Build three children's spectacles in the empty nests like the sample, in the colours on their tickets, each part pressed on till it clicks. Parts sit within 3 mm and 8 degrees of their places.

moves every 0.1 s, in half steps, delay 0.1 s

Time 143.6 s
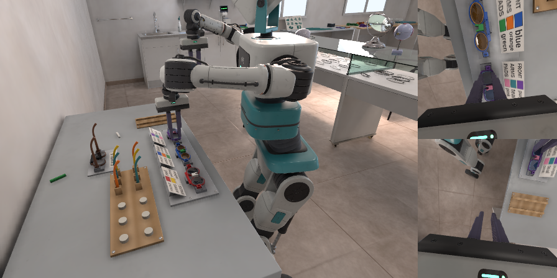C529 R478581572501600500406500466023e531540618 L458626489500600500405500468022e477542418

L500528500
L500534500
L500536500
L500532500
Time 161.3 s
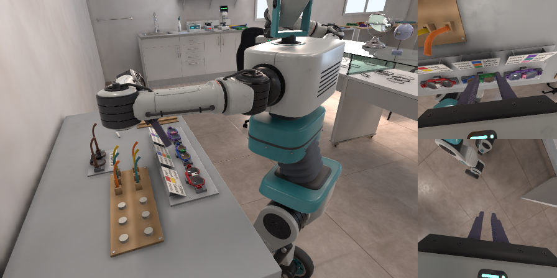C529 R568581562500600500408501540023e638541561 L456617460534593514465499594048e448549377

L535520489
L518512494
L503504497500500500500
L498500499
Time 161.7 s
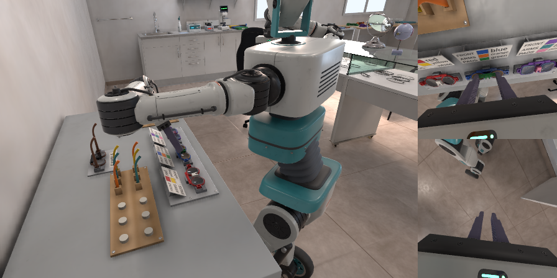C529 R568581562500600500408501540023e638541561 L465621457536593512467500594049e448550375

hold
hold
hold
L498504499
L498510499
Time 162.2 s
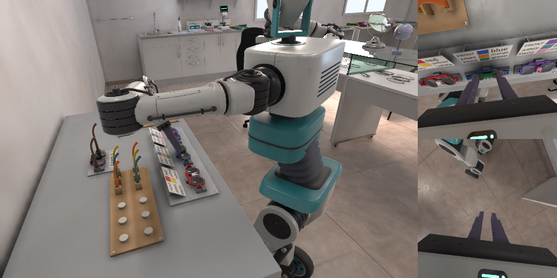C529 R568581562500600500408501540023e638541561 L464622457536593512467500594050e448550375

L499514497
L498514499
L500514500
L500510500
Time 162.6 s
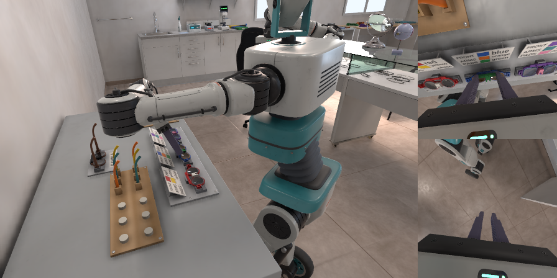C529 R568581562500600500408501540023e638541561 L464624457536593512467500594051e448551375

L500506500502498501500
L500502500
hold
hold
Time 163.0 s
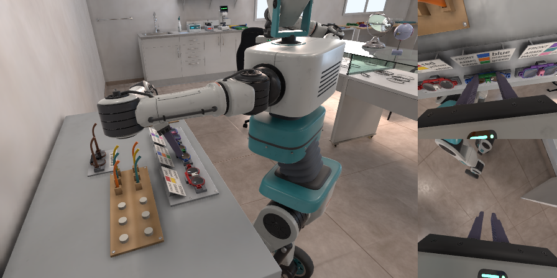C529 R568581562500600500408500540023e638541561 L464625457535593513466499594051e449552374

L502508501
L502514501
L502520501
L504522502
